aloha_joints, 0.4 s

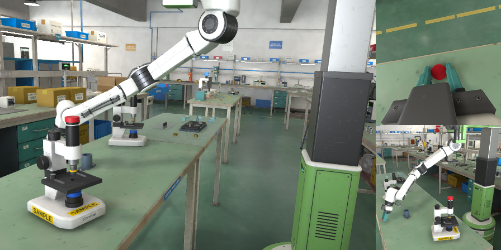R joints 20 58 -101 52 50 -48 51, 1005 55 19, 37 1 -93, 2 -100 0, 36. Torso joints 572. Base. Camera 137 1107 422, 25 -95 -19, -96 -26 5
[0.343, 1.007, -1.758, 0.915, 0.865, -0.830, 0.891, 0.39, 0.572, 0.000, 0.000, 0.000]

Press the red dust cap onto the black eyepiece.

[0.345, 1.007, -1.757, 0.917, 0.865, -0.832, 0.890, 0.27, 0.572, 0.000, 0.000, 0.000]
